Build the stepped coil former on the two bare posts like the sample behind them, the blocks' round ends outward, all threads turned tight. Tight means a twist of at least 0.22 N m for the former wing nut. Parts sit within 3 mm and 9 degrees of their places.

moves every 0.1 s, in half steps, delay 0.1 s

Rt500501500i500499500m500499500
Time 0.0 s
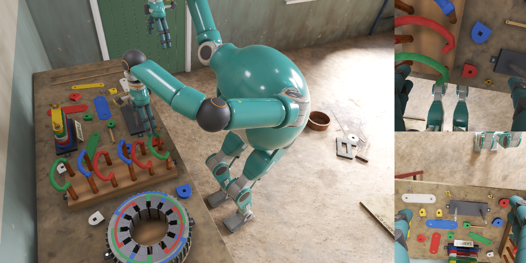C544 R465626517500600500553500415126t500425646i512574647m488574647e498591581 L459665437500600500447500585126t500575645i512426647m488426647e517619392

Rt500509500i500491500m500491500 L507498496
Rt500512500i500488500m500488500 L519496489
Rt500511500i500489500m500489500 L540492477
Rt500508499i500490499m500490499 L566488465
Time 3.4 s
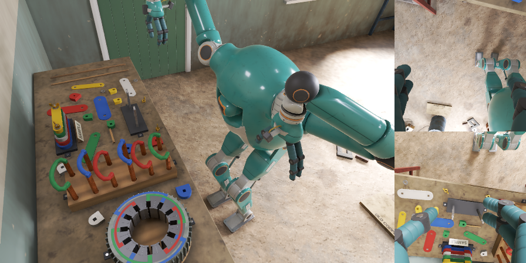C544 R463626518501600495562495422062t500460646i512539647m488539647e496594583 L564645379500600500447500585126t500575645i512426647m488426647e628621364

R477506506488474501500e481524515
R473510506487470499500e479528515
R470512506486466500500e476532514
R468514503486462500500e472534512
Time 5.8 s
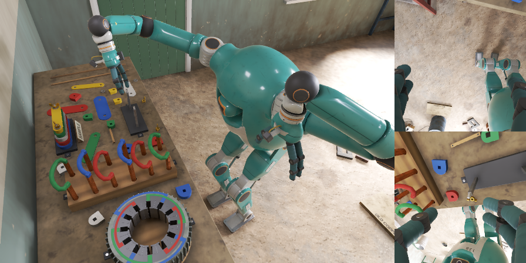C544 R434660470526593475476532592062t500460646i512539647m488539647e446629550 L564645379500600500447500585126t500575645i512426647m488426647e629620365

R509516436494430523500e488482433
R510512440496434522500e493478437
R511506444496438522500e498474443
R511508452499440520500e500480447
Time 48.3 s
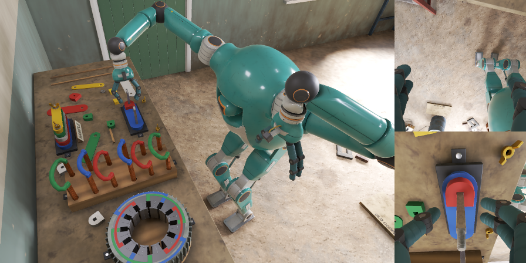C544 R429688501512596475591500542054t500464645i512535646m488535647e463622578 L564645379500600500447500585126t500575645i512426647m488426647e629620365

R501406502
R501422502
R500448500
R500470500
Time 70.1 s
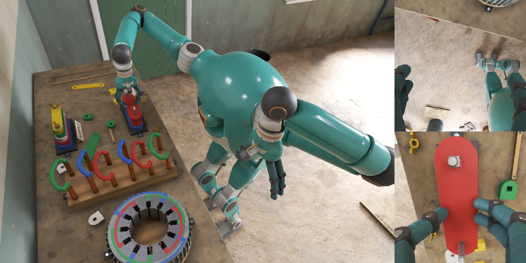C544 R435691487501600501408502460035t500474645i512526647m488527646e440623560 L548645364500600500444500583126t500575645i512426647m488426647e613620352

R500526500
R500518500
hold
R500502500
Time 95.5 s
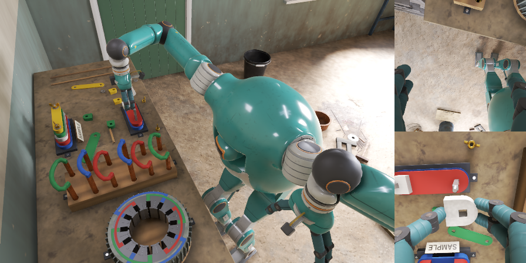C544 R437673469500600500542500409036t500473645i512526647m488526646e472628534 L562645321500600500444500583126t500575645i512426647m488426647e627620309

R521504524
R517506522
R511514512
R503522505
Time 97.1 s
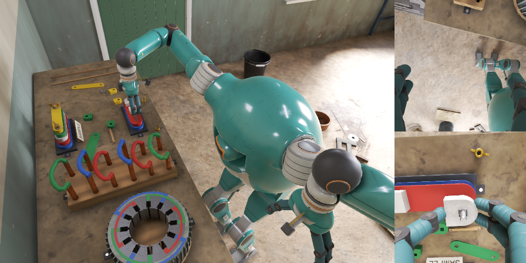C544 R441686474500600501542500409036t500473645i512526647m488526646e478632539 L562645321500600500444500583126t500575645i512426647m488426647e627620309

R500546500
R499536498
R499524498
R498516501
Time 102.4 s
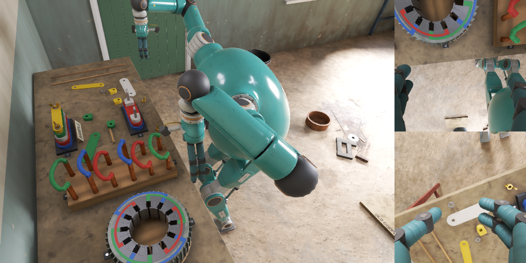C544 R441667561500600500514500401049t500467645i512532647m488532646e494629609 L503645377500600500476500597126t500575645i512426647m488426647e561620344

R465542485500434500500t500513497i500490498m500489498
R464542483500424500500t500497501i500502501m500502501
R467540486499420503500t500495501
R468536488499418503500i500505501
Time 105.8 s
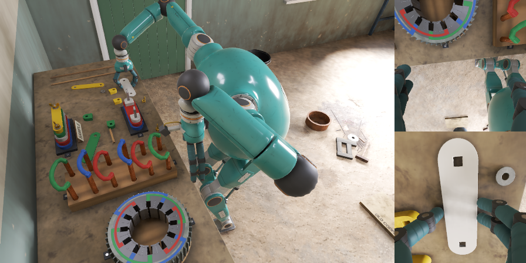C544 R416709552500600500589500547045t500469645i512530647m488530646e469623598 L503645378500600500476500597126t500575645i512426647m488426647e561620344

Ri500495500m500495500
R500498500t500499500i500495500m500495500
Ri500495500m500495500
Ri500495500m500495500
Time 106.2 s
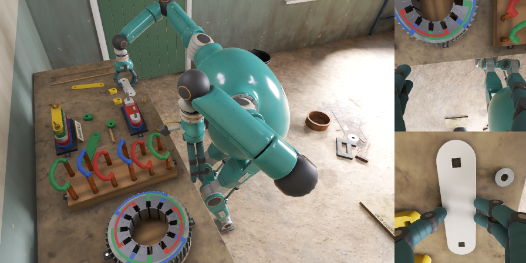C544 R416708552500600500589500547036t500472645i512525647m488524646e469623598 L503645378500600500476500597126t500575645i512426647m488426647e561620344

Ri500495500m500495500
Ri500495500m500495500
Ri500495500m500495500
R500498500i500495500m500495500
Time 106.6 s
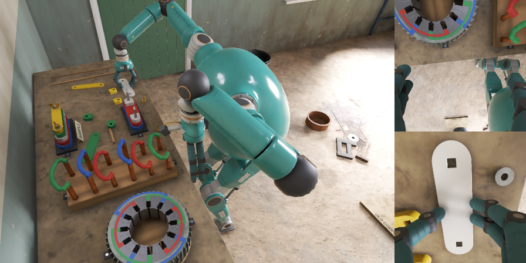C544 R416708552500600500589500547032t500471645i512519647m488519647e469623598 L503645378500600500476500597126t500575645i512426647m488426647e561620344

R500488500i500495500m500495500
R500476500i500495500m500495500
R502466496i500495500m500501500
R504458492i500495500
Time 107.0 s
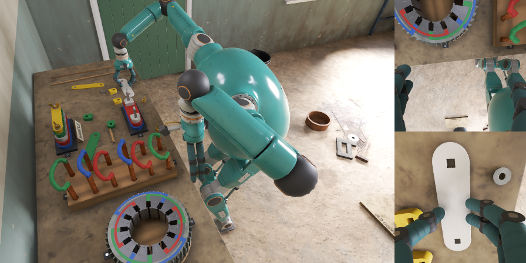C544 R416705552500600500589501546026t500470645i512514647m488514647e470622599 L503645378500600500476500597126t500575645i512426647m488426647e561620344

R511446478i500494500
R519438460i500494500
R528424442i500494500
R535414430502502499500t500503500i500498499m500497500
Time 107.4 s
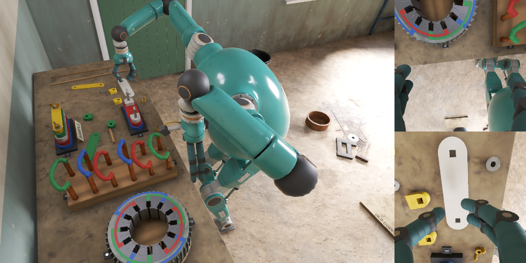C544 R419693546499600500589501546025t500470645i512507647m488516647e471620598 L503645378500600500476500597126t500575645i512426647m488426647e561620344

R537410426t500507499i500497498m500494499
R538414424499504498500t500505500i500499500m500495500e477462470
R542428416499504498500t500504500m500495500
R545446406t500504501m500496501
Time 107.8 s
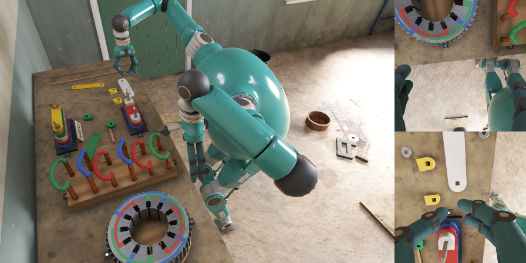C544 R427674529499600500590501544016t500476645i512505646m488512646e466613592 L503645378500600500476500597126t500575645i512426647m488426647e561620344

R550478399502502499500t500504500i500499500m500495500
R550502396t500505500m500495500
R547516402499502498500t500505500m500495500e456464428
R540518417t500505500m500497500
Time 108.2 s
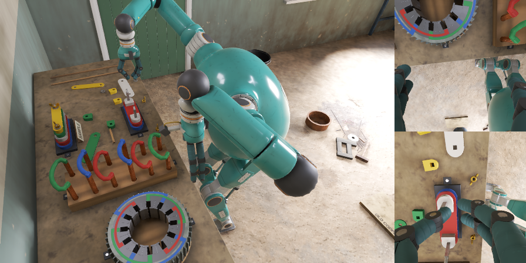C544 R437670507500600501590500543008t500481645i512504647m488506647e455605577 L503645378500600500476500597126t500575645i512426647m488426647e561620344

R528514442497502499500t500505500
R519510463t500505500
R508506483t500505500
R502502496500500500500t500505500
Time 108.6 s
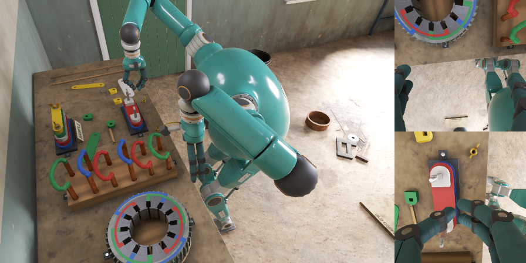C544 R443673496500600500591500542000t500487645i512504647m488504647e451602570 L503645378500600500476500597126t500575645i512426647m488426647e561620344

Rt500505500
Rt500505500
R498498501t500498500i500507500m500506500
R493494512t500488500i500515500m500515500
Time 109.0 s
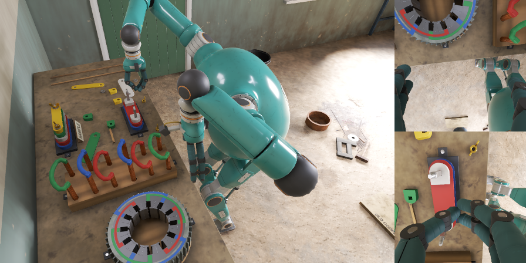C544 R443673496500600500591500542000t500492645i512504647m488504647e451602570 L503645378500600500476500597126t500575645i512426647m488426647e561620344

R486490526t500479500i500523500m500522500
R473484552t500480500i500521500m500521500
R458486577500498500500
R450508594
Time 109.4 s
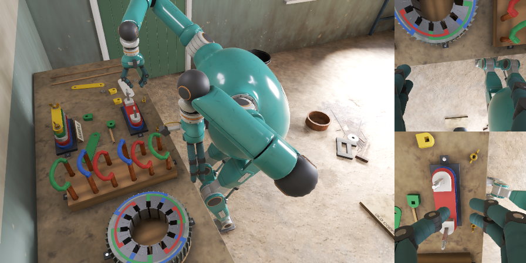C544 R438670504500600500591500542037t500472646i512526647m488526647e456606579 L503645377500600500476500597126t500575645i512426647m488426647e561620344

R446532602500496500500e543540567
R447552599500496500500e542538558
R449564595500496500500
R452570593
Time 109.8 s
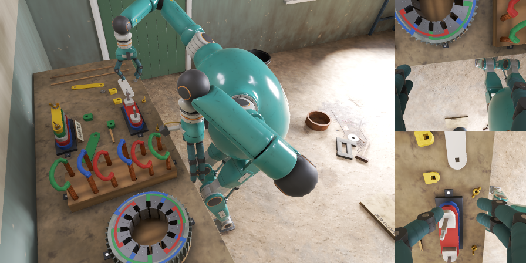C544 R427678526500600499590500545045t500468646i512530647m488530647e465615592 L503645378500600500476500597126t500575645i512426647m488426647e561620344

R451570591501496502500
R454566585
R459556574
R469540555
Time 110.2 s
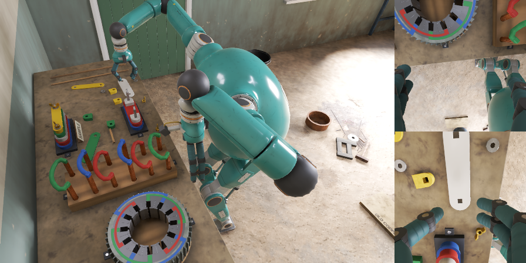C544 R417693545500600500588500547045t500468646i512530647m488530647e469621598 L503645378500600500476500597126t500575645i512426647m488426647e561620344

R481524532
R493512514
hold
R500500500500498500500
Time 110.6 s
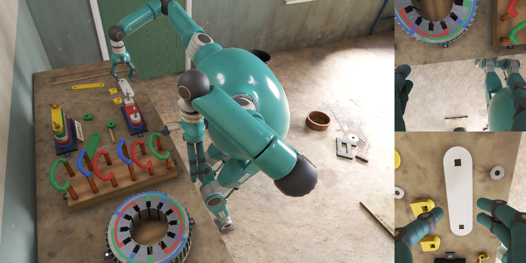C544 R414698551500600500588500547045t500468646i512530647m488530647e470622598 L503645378500600500476500597126t500575645i512426647m488426647e561620344

hold
hold
R499512498
R499528498
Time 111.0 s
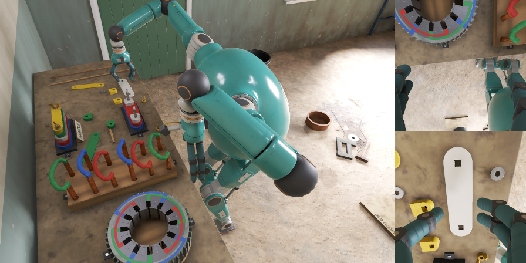C544 R414698551500600500588500547045t500468646i512530647m488530647e470622598 L503645378500600500476500597126t500575645i512426647m488426647e561620344

R499538498
R499542498
R502538499
R500530500
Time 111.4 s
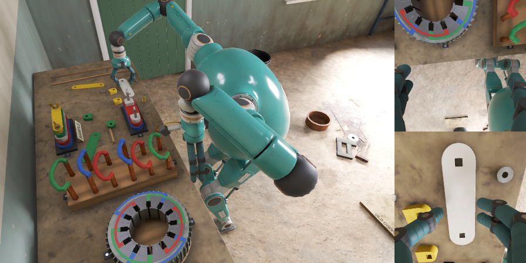C544 R414706551500600500588500547045t500468646i512530647m488530647e467623597 L503645378500600500476500597126t500575645i512426647m488426647e561620344

R500516500
hold
hold
Rt500504500i500496500m500495500
R499500503t500505500i500495500
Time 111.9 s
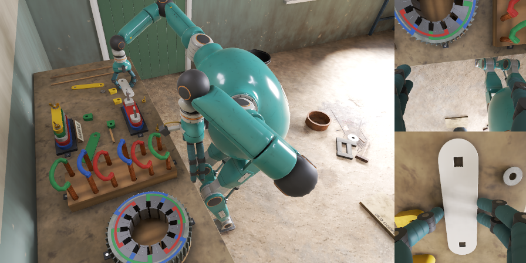C544 R414709551500600500588500548045t500468646i512530647m488530647e467623597 L503645378500600500476500597126t500575645i512426647m488426647e561620344

Rt500505500i500495500m500495500
Rt500501500i500495500m500499500
Rt500503499i500499499m500498499
Rt500506499i500497499m500496499
Ri500496499m500495499
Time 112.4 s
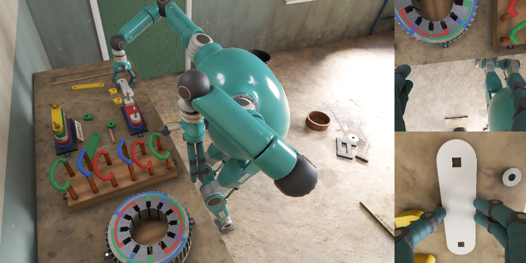C544 R414709551500600500588500547036t500473645i512525646m488526647e467623597 L503645378500600500476500597126t500575645i512426647m488426647e561620344

Rt500506499m500495499
Rt500505499i500495500m500494499
R500500500t500506498i500496499
R500490500t500507498i500495499m500494499
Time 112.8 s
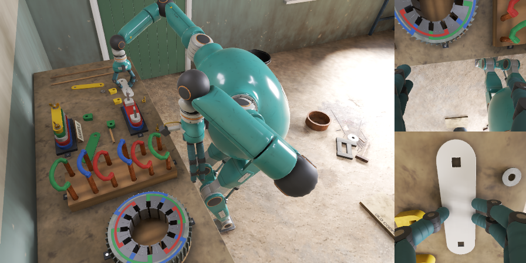C544 R414709551500600500588500547030t500476645i512523646m488523646e467623597 L503645378500600500476500597126t500575645i512426647m488426647e561620344

R499478498t500508498i500495499
R502464496m500494498
R504456492
R511446478e507484500
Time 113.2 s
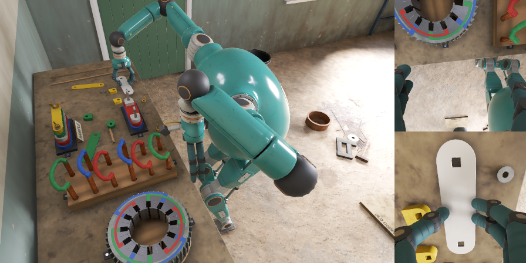C544 R414702551500600500588500547030t500476645i512523646m488523646e469622598 L503645378500600500476500597126t500575645i512426647m488426647e561620344

R521436459500502500500
R531424443
R537416434500502500500
R538410428500502500500
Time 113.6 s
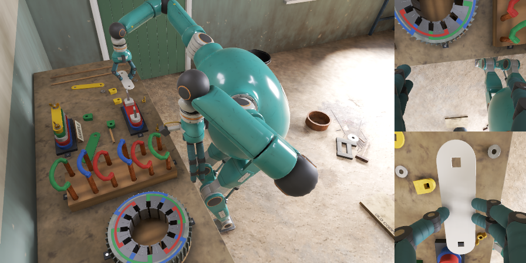C544 R420686539499600500589501546030t500476645i512523646m488523646e468619596 L503645378500600500476500597126t500575645i512426647m488426647e561620344

R540412424500504500500
R546428418e474460462
R549446409501502497500
R552474399501504497500
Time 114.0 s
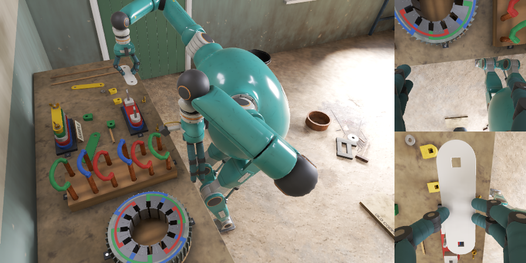C544 R429670521499600500590501544030t500476645i512523646m488523646e463610588 L503645378500600500476500597126t500575645i512426647m488426647e561620344

R554502395
R552516402500502500500
R545518416e462472434
R531514443497502499500e478478450
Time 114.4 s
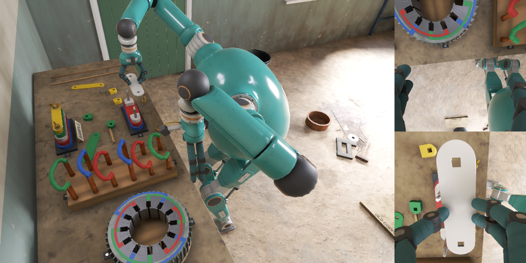C544 R440672500499600501590500543030t500476645i512523646m488523646e453604573 L503645378500600500476500597126t500575645i512426647m488426647e561620344

R520508465
R509504484
hold
hold
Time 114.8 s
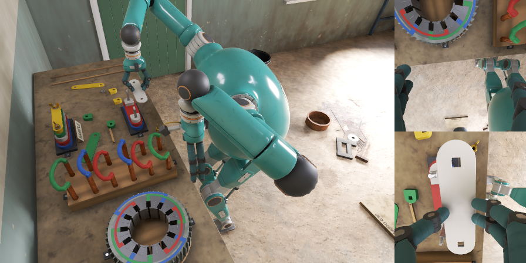C544 R443673496500600500591500542030t500476645i512523646m488523646e451602569 L503645378500600500476500597126t500575645i512426647m488426647e561620344

hold
R493500493
R484502484
R476504472
R469504465
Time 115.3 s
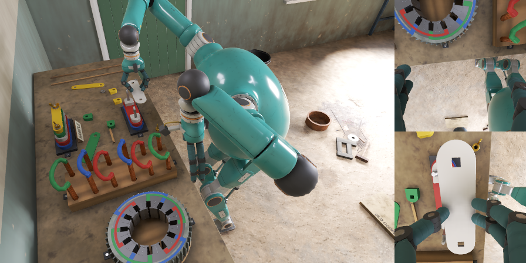C544 R441673493500600500591500542030t500476645i512523646m488523646e449602566 L503645378500600500476500597126t500575645i512426647m488426647e561620344

R473502470
R481502479
R490512490
R496522498
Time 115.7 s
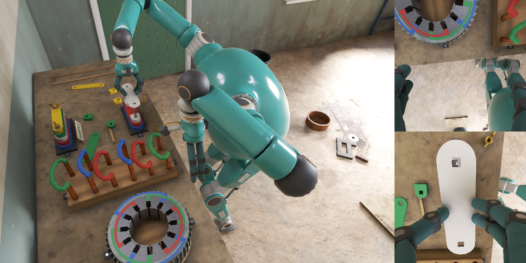C544 R436674488500600500591500542030t500476645i512523646m488523646e446602561 L503645378500600500476500597126t500575645i512426647m488426647e561620344

R499528503
R501528502
R502522499
R500514500
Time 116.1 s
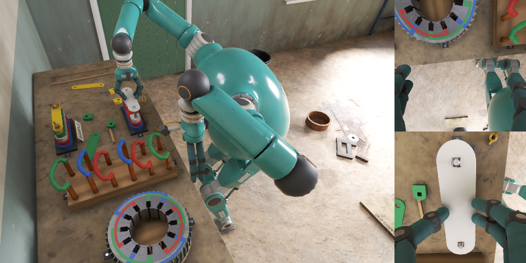C544 R436680488500600500591500542030t500476645i512523646m488523646e445605560 L503645378500600500476500597126t500575645i512426647m488426647e561620344

R500508500
hold
hold
hold
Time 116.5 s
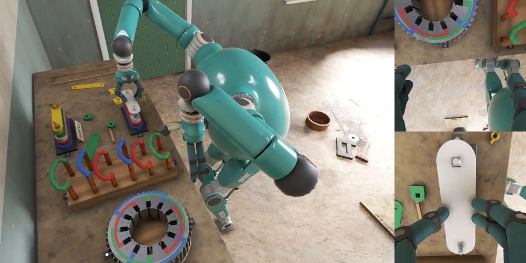C544 R436681488500600500591500542030t500477645i512523646m488523646e445605560 L503645378500600500476500597126t500575645i512426647m488426647e561620344

R500512500
R498526501
R498536501e494508495
R500538500
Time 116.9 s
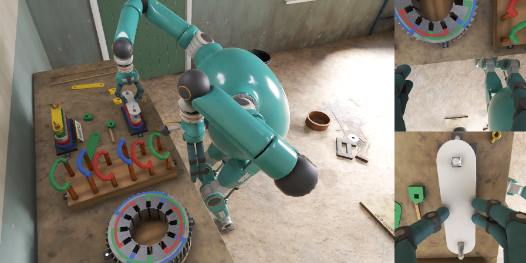C544 R435685488500600500591500542030t500477645i512523646m488523646e444606560 L503645378500600500476500597126t500575645i512426647m488426647e561620344

R500532500
R500522500
R500510500
hold
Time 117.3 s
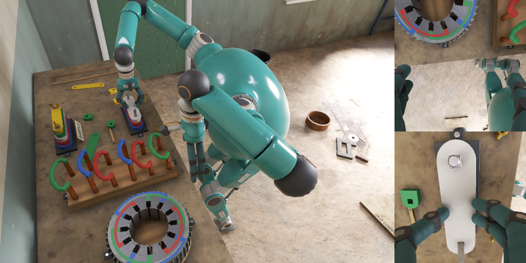C544 R436691488500600500591500542030t500477645i512523646m488523646e442608559 L503645378500600500476500597126t500575645i512426647m488426647e561620344

R500502500
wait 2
Rt500504498i500498499m500497499
R500500500t500496500i500504500m500503500
Rt500491500i500508500m500508500
Rt500491501i500509501m500509501
Ri500506501
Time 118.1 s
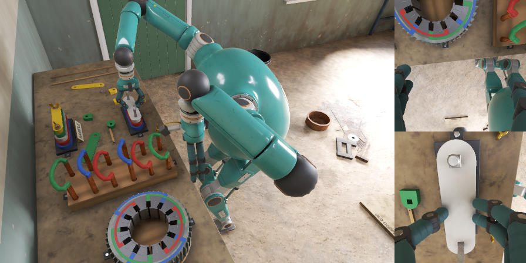C544 R436691488500600500591500542039t500471645i512528646m488527646e442608559 L503645378500600500476500597126t500575645i512426647m488426647e561620344

R500498500m500503500
R500488500
R500472500
R500448500
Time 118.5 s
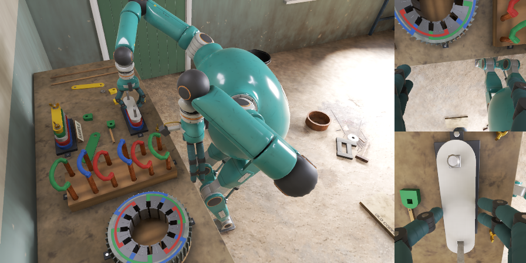C544 R436689488500600500591500542047t500468646i512532647m488532646e443607559 L503645378500600500476500597126t500575645i512426647m488426647e561620344

R498434501
R491442501500502500500
R480460499500506500500
R457490498500524500500e499494491
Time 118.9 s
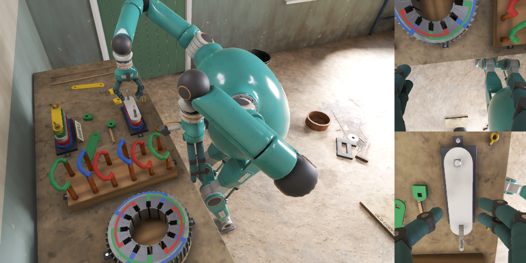C544 R434677488500600499591501541047t500468646i512532647m488532646e446604561 L503645378500600500476500597126t500575645i512426647m488426647e561620344

R436516498500544500500e492502484
R426532497500564500500e485510479
R424536498500576500500e483514475
R427532499500580500500
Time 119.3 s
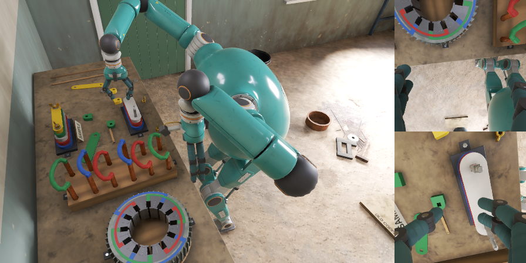C544 R421681488500600500600500505047t500468646i512532647m488532646e443605557 L503645378500600500476500597126t500575645i512426647m488426647e561620344

R431530498500582500500
R434528499500582500500
R434530499500582500500
R431530498500582500500
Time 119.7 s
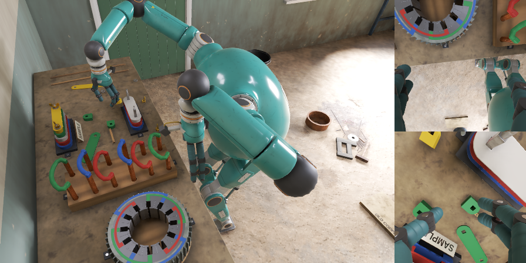C544 R406687488500600500585500447047t500468646i512532647m488532646e439609551 L503645378500600500476500597126t500575645i512426647m488426647e561620344

R428532498500580500500e482518459
R424532498500576500500e482520456
R427532499501566502500
R446524498501544502500
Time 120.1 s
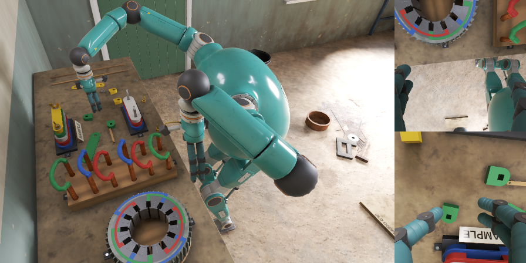C544 R390694488501600500542500409047t500468646i512532647m488532646e435614541 L503645378500600500476500597126t500575645i512426647m488426647e561620344

R466516499498522501500
R483506500498510501500
hold
hold
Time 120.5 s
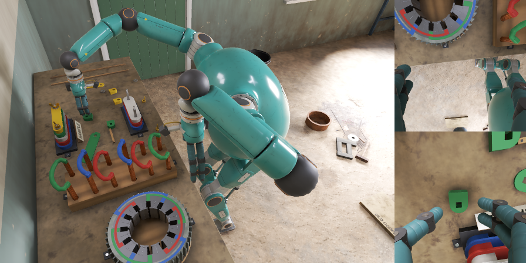C544 R383697487500600500526500403047t500468646i512532647m488532646e434617539 L503645378500600500476500597126t500575645i512426647m488426647e561620344

hold
R501512502
R501526504500498500500
R502538506
